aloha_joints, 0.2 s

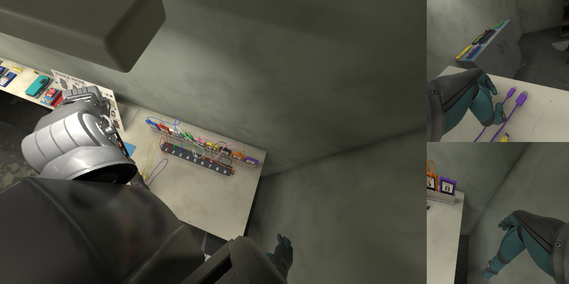R joints -54 12 4 142 5 -52 9, 251 -266 257, -1 0 -100, 100 0 -1, 96, tips 15 -12 123, 21 106 124, 4 106 125, -13 107 122. L joints -4 62 -104 89 -131 -13 125, -134 301 25, -8 3 -100, 11 99 2, 12, tips 18 -28 107, 17 -66 108, 6 -44 74, -10 -40 66. Torso joints 695. Base. Camera 191 42 970, 19 25 -95, 80 -59 0
[-0.073, 1.084, -1.823, 1.546, -2.278, -0.232, 2.177, 0.12, 0.018, -0.028, 0.107, 0.017, -0.066, 0.108, 0.006, -0.044, 0.074, -0.010, -0.040, 0.066, -0.948, 0.217, 0.069, 2.480, 0.084, -0.900, 0.163, 1.00, 0.015, -0.012, 0.123, 0.021, 0.106, 0.124, 0.004, 0.106, 0.125, -0.013, 0.107, 0.122, 0.695, 0.000, 0.000, 0.000]

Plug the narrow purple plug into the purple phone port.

[-0.131, 1.057, -1.786, 1.508, -2.236, -0.271, 2.151, 0.12, 0.018, -0.028, 0.107, 0.017, -0.065, 0.108, 0.006, -0.044, 0.074, -0.010, -0.040, 0.065, -0.948, 0.218, 0.069, 2.480, 0.085, -0.900, 0.163, 1.00, 0.015, -0.012, 0.123, 0.021, 0.106, 0.124, 0.004, 0.106, 0.125, -0.013, 0.107, 0.122, 0.695, 0.000, 0.000, 0.000]
